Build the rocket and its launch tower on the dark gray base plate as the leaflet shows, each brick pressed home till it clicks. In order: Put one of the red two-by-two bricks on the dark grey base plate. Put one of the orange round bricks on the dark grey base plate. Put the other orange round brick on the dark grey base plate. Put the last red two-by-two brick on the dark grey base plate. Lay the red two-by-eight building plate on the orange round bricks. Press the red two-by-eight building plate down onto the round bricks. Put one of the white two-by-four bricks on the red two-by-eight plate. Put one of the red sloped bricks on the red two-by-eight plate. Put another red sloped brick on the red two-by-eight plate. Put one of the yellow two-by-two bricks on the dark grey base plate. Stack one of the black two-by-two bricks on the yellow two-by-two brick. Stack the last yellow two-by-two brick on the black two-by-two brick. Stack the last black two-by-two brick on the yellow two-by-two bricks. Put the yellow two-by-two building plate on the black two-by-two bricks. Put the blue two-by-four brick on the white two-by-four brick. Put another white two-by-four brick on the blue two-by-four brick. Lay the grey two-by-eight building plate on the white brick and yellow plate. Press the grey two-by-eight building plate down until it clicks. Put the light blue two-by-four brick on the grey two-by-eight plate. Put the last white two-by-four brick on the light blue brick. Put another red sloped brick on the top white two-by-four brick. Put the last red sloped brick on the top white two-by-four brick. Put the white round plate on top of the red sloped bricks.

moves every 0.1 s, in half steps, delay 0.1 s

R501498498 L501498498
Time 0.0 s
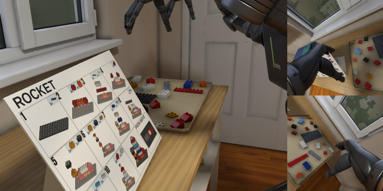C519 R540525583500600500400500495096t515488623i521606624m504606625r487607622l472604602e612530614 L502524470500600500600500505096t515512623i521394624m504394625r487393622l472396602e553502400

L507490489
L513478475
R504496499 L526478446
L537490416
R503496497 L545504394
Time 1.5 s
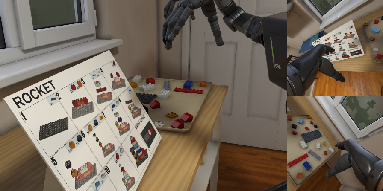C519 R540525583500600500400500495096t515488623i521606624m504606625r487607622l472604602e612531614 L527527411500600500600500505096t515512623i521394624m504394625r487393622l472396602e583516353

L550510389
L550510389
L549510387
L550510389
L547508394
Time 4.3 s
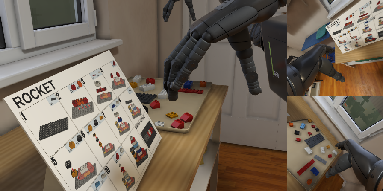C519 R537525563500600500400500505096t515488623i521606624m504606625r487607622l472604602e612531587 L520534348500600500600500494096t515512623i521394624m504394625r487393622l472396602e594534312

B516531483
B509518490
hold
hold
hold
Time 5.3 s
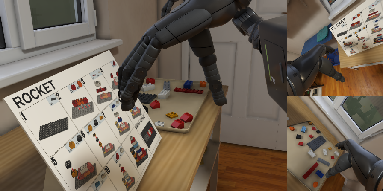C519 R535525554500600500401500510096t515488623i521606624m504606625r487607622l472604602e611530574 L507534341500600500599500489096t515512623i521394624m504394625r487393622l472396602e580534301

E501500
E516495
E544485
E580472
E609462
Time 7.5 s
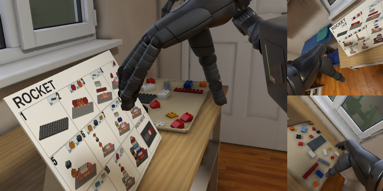C519 R535525555500600500401500510096t515488623i521606624m504606625r487607622l472604602e611530574 L507533341500600500599500489096t515512623i521394624m504394625r487393622l472396602e580534301

E361510
E381509
E412506
E448504
hold
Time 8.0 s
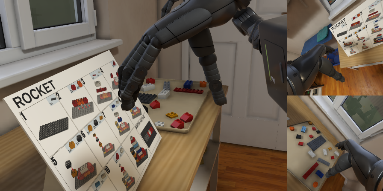C519 R535525555500600500401500510096t515488623i521606624m504606625r487607622l472604602e611530574 L507533341500600500599500489096t515512623i521394624m504394625r487393622l472396602e580534301

hold
hold
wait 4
Rr500497501
Ri501500500m501500500r500476499l501488505
Ri502500500m502500500r501442481l505457504
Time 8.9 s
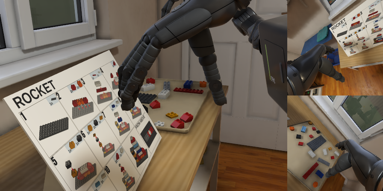C519 R535525555500600500401500510096t515488623i521606624m504606625r487606622l472604602e611530574 L507533341500600500599500489096t515512623i521394624m504394625r487393622l472396602e580534301

Ri502500500r502441455l507438480
Rr503463450l505451456
Rl503479459
Rr501499489l501498478
Rl500501492
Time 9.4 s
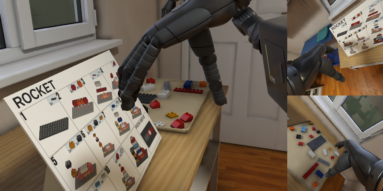C519 R535525555500600500401500510096t515488623i523606624m506606625r490540572l479538568e611530574 L507533341500600500599500489096t515512623i521394624m504394625r487393622l472396602e580534301

R497498503t500503501i500493501m500496500r500501496l500501495
R490500513500506500500t500509501i500488501m500491500
R479510525500512500500t500511501i501486501m500488500
R467536541500520500500t500511500i501488500m500488500
R457560552500528500500t500512500i500489500m500488500
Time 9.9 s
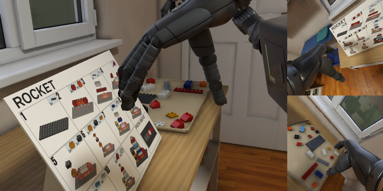C519 R533526557500600500401500514084t515496624i523593626m506598625r490540566l479539559e611530574 L507533341500600500599500489096t515512623i521394624m504394625r487393622l472396602e580534301

R452576558500534500500t500513500i500489500m500488500
R452578558500540500500t500514500i500489500m500488500
R452578558501542502500t500511500i500495500m501490500
R454576557501546502500t500503500i500497500m501495500
R454578557501546502500t500502500i500499500m500497500
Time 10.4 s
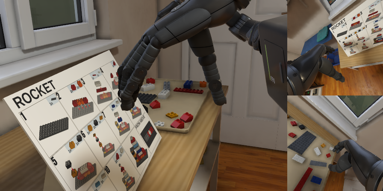C519 R523542570500600499409501541048t515515624i524577626m506579625r490540566l479539559e608538575 L507533341500600500599500489096t515512623i521394624m504394625r487393622l472396602e580534301

R454580557503548500500t500503500i500496500m500498500
R454582554503546500500t500499500i500499500m500499500
R457584552501546502500t500501500
R462590545501542502500
R467592538501540502500
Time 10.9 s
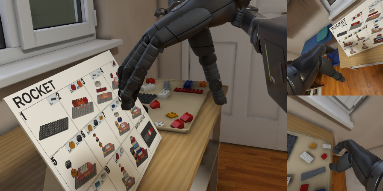C519 R512562583501600500430501571044t515517624i524575626m507576625r490540566l479539559e607523573 L507533341500600500599500489096t515512623i521394624m504394625r487393622l472396602e580534301

R473594530501534502500
R481588521500528503500
R491574511500518503500
R497550503501510502500
R500528500501506502500
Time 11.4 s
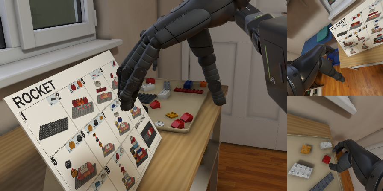C519 R506583590500600500450500587043t515518624i524575626m507576625r490540566l479539559e596515571 L507534341500600500599500489096t515512623i521394624m504394625r487393622l472396602e580534301

hold
R502502499
hold
hold
hold
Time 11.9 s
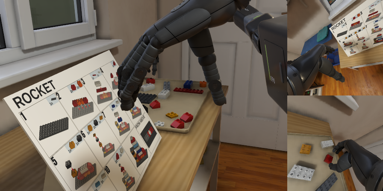C519 R506587590500600500453500588043t515518624i524575626m507576625r490540566l479539559e594516571 L507533341500600500599500489096t515512623i521394624m504394625r487393622l472396602e580534301

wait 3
R502494499
hold
hold
R503498500
hold
hold
R501504502500496500500
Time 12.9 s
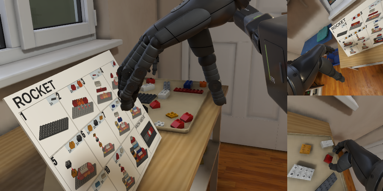C519 R506587590500600500453500588043t515518624i524575626m507576625r490540566l479539559e595516571 L507534341500600500599500489096t515512623i521394624m504394625r487393622l472396602e580534301

R500512503499494498500
R500524503499492498500
R498530501
R500532500
R501530502t500501500i500498500m500499500
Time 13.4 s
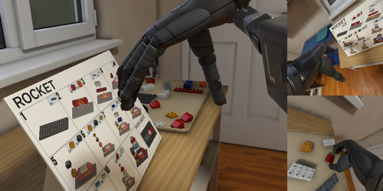C519 R506592591501600500449501586043t515518624i524575626m507576625r490540566l479539559e594517571 L507534341500600500599500489096t515512623i521394624m504394625r487393622l472396602e580534301

R500524500t500505500i500494500m500495500
R502516499
R502508499t500505500i500494500m500495500
R502502499t500504500i500494500m500495500
Rt500504500i500494500m500495500
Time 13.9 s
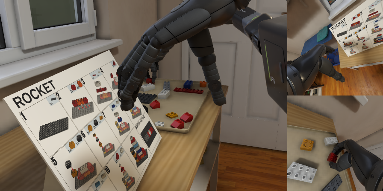C519 R506597591501600500449501586032t515523624i524568626m507570625r490540566l479539559e592518571 L507534341500600500599500489096t515512623i521394624m504394625r487393622l472396602e580534301

R503500500t500499500i500499500m500495500
Rt500502499i500497499m500499499
Rt501516496i499491497m499494497r500500498l500500499
R502484499t502529491i498486495m499489495r500500497l500500497
R500460494500504500500t504535487i497482494m499485494l501500497
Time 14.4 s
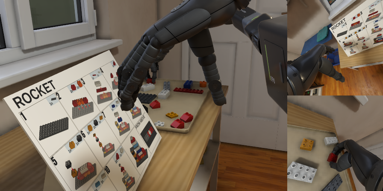C519 R506597591501600500449501586027t515524624i524565625m506566625r490540565l479539559e592518571 L507534341500600500599500489096t515512623i521394624m504394625r487393622l472396602e580534301

R497440471501514502500r500500497
R494434437500528500500r500500497l501501498
R490452404500542500500t504533488l500500498
R487476385500552500500r500500497l500500498
R488498377500558500500l500500498
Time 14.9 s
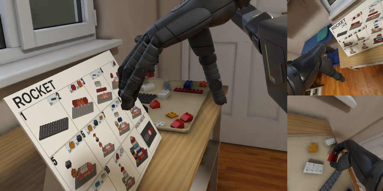C519 R504586578500600500467500594025t515525624i524566625m506566625r490540561l479540555e588511569 L507533341500600500599500489096t515512623i521394624m504394625r487393622l472396602e580534301

R486504375500562500500r500500497l500501498
R488508374499562498500
R486508375499560498500e392498434
R486508378499554498500r499501499l500501499e406524448
R488508384500548500500e419532453
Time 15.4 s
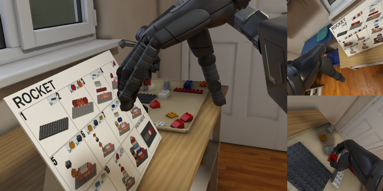C519 R501587549500600500515500599025t515525624i524566625m506566625r491540558l479541552e563502554 L507534341500600500599500489096t515512623i521394624m504394625r487393622l472396602e580534301

R492514407500536500500e435526458
R495522436497524500500r500501499l500501499
R499524467497512500500
R498516488
R500508500r500502499
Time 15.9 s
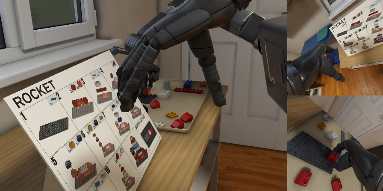C519 R499591532500600500537500593025t515525624i524566625m506566625r490542556l478542551e549507545 L507534341500600500599500489096t515512623i521394624m504394625r487393622l472396602e580534301

R501504502
hold
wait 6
R503498503
hold
hold
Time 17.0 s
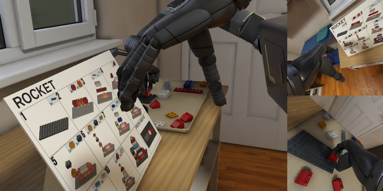C519 R499592532500600500537500593025t515525624i524566625m506566625r490543556l478542551e548508545 L507534341500600500599500489096t515512623i521394624m504394625r487393622l472396602e580534301

hold
R503508503503506503500
R504516505504508505500
R505518503
R504510502
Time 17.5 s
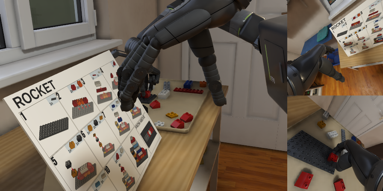C519 R499594533498600502540499592025t515525624i524565625m506566625r490543556l478542551e548509545 L507534341500600500599500489096t515512623i521394624m504394625r487393622l472396602e580534301

R500502503
R495498504499500498500
R497498500
R503502495
R512502495
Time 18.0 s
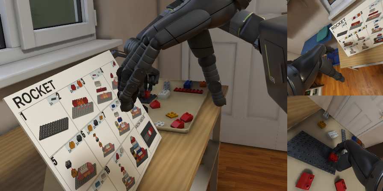C519 R498594533499600501540499591025t514525624i524566625m506566625r490543556l478542551e547509544 L507534341500600500599500489096t515512623i521394624m504394625r487393622l472396602e580534301

R514500501
R505502509
R493502511
R494508505
R502514499
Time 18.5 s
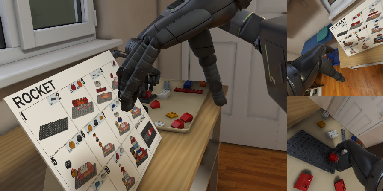C519 R499595533499600501540499592025t514525624i524565625m506566625r490543556l478542551e548509545 L507534341500600500599500489096t515512623i521394624m504394625r487393622l472396602e580534301

R506518495
R505522496
R505522496
R506520498
R504512499
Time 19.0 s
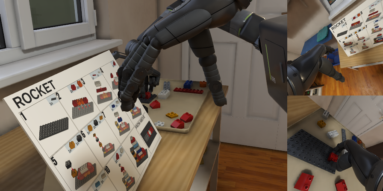C519 R499596533498600502540499591025t515526624i524566625m506566624r490543556l478542551e547509544 L507534340500600500599500489096t515512623i521394624m504394625r487393622l472396602e580534301

R503502500
R502500499
hold
hold
hold
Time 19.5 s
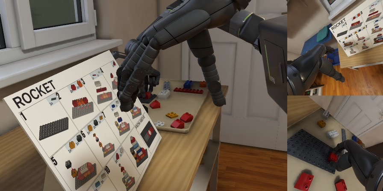C519 R499596533499600502540499592025t515526624i524566626m506566625r490543556l478542551e547509544 L507534341500600500599500489096t515512623i521394624m504394625r487393622l472396602e580534301

hold
R503500500t502517495i499491497m500492497
Rt499500500i500499500m500499500
R503498500t500499500i500501500m500501500
Rt500499500i500502500m500502500
Rt500499500i500502500m500502500
R503492500t500498500i500503500m500503500
R505470503t500493500i500508500m500507500r500498504l501498502
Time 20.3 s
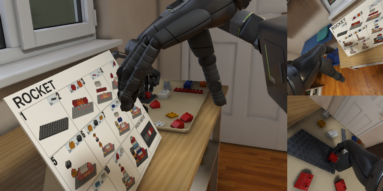C519 R499595533499600501540499592031t515523624i524568626m506569625r490543556l478542551e547509544 L507534341500600500599500489096t515512623i521394624m504394625r487393622l472396602e580534301

R515450508500504500500t500494500r500499503l500499502
R547452528500514500500t500497500r500498507l500499504
R584470547500526500500t500502500i500499499m500499500r500500504l500499503
R610484565499538498500r500500504l501497504e585504572
R615490568499544498500i500498500r500500502l501498503e592510572
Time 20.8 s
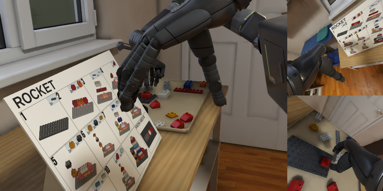C519 R507588537499600502547499588043t515518624i524576625m506575625r490541562l478540555e555505549 L507534340500600500599500489096t515512623i521394624m504394625r487393622l472396602e580534301

R615490568499548498500r500500502l501499503e593500558
R614490566499550498500e593480539
R611490563499552498500r500499501e588456517
R608492560499550498500r500499501l500501501e573432491
R610490562500550497500e571424479
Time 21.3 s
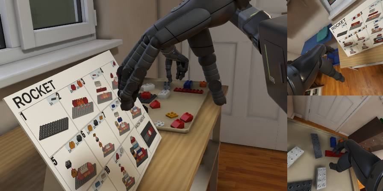C519 R533586552499600500577500564039t515520624i524574625m506574625r490541565l479538558e577502562 L507533341500600500599500489096t515512623i521394624m504394625r487393622l472396602e580534301

R611488566502548499500r500500501e580438483
R611488566502544499500e588466496
R604492561500536500500e589484503
R581504547499526498500
R553518531500516497500
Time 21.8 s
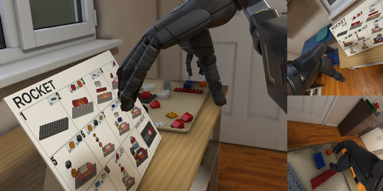C519 R559584566499600500594501533039t515520624i524574625m506574625r490541566l479539559e597491560 L507533341500600500599500489096t515512623i521394624m504394625r487393622l472396602e580534301

R525520518502510499500
R509512508502504499500
hold
hold
hold
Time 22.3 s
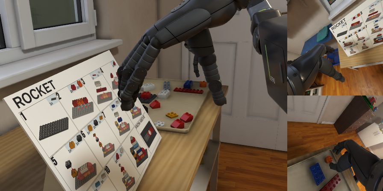C519 R566587570500600500597500525039t515520624i524574625m506574625r490541566l479539559e602492561 L507534341500600500599500489096t515512623i521394624m504394625r487393622l472396602e580534301

R498506501t500498500i500502500m500502500e492498499
R498516501500498500500e482498497
R498528501e469496495
R498534501e464494491
R500534500501498502500e460492490
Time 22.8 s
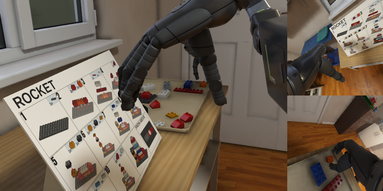C519 R565591570500600500597500526042t515518624i524575625m506575625r490541566l479539559e599492560 L507534341500600500599500489096t515512623i521394624m504394625r487393622l472396602e580534301

R500530500t500503500i500497500m500498500e463494490
R503522500t500505500i500495500m500496500e472496492
R501514502500500500500i500495500m500496500e481500496
R503508500t500504500i500495500m500496500e490500498
Rt500504500i500495500m500496500
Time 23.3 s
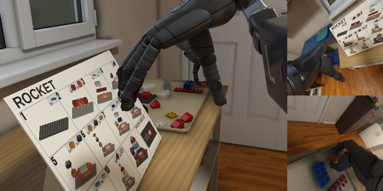C519 R565597571500600500596500527034t515522624i524571625m506572625r490541566l479539559e591491559 L507534341500600500599500489096t515512623i521394624m504394625r487393622l472396602e580534301

R503500500i500495500m500496500
Rt500504500i500495500m500496500
R503500500t500499500i500494500m500496500
R503496500t501506499i499497499m500498499
R500478500500498500500t502520495i498492497m500493497r500500497l500500498
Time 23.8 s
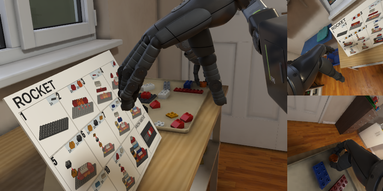C519 R566597571500600500596500527027t515524624i524564626m506567625r490541566l479539559e591491558 L507533341500600500599500489096t515512623i521394624m504394625r487393622l472396602e580534301

R492456496500496500500t503532489i498487495m500488495
R463442481500490500500t503533487i498484494m499486494r500500497l501500497
R432442466500482500500t503533487i497483494m499484494r500500497
R406450457500474500500i497483494l501501498
R393462451500470500500r500500497l500500498e439498481
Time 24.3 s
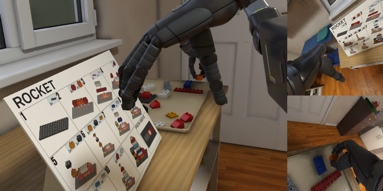C519 R557587567500600501594500535022t515528624i524564625m505567625r490541562l479539556e590486555 L507533341500600500599500489096t515512623i521394624m504394625r487393622l472396602e580534301

R389468450500466500500m500483493r500500497l500500498e437512488
R392470450500464500500e441522495
R393468451498462501500r500501497l500501498e444524495
R392468450498460501500e441522489
R391468448498460501500e437524485
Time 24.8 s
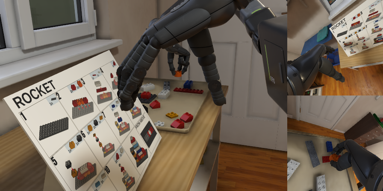C519 R531579555500600500580499560022t514528624i525563625m505567625r491541558l479540553e576488552 L507533341500600500599500489096t515512623i521394624m504394625r487393622l472396602e580534301

R391472448498460501500r499501499l500501499e434528480
R391478448498460501500e432528476
R392488450500460500500e429534471
R392504450501464502500i497486495m501482492r500501499l500501499e426542468
R398524453500466503500e426552468
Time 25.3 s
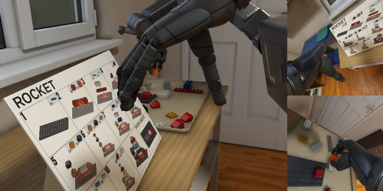C519 R505574543501600500557499582021t514528624i525562625m505567625r490542557l478541552e559495546 L507534341500600500599500489096t515512623i521394624m504394625r487393622l472396602e580534301

R423554465500472503500e438560479
R451576479498476501500e456564495
R478580492500482503500
R494566500500488503500
R503540503
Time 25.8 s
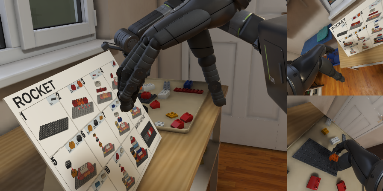C519 R490588536501600500539500592022t514528624i525563625m506567625r490543556l478542551e546508542 L507534341500600500599500489096t515512623i521394624m504394625r487393622l472396602e580534301

R504520502
R501508502
hold
hold
Rt505531487i496485494
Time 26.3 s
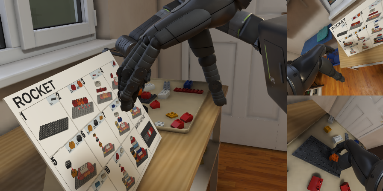C519 R491593536500600500538500593022t514528624i525563625m506567625r490543556l478542551e545511542 L507534341500600500599500489096t515512623i521394624m504394625r487393622l472396602e580534301

hold
hold
hold
R507506496501500502500
R511512491503500500500
